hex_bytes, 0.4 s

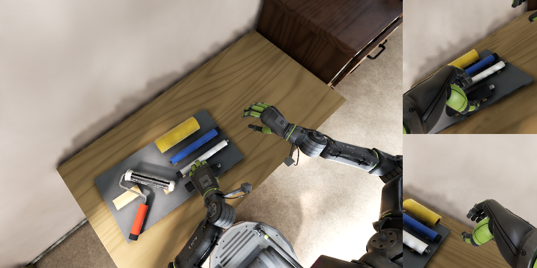R 168 701 341, -63 69 37, -49 -71 50, 38, tips 15 20 124, 21 74 125, 4 74 125, -12 75 122, -27 76 109. L 22 799 172, 6 95 29, 52 22 -82, 48, tips 15 -15 124, 21 -78 125, 4 -78 125, -13 -79 122, -28 -81 109. Base. Camera 1668, 0 92 38, 100 0 0

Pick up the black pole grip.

8008008008008008009A48008008008008008008008008008008008008008008007C08349468007F67E89B87FF7BD8007F784780080084180180084280080084F800800800800
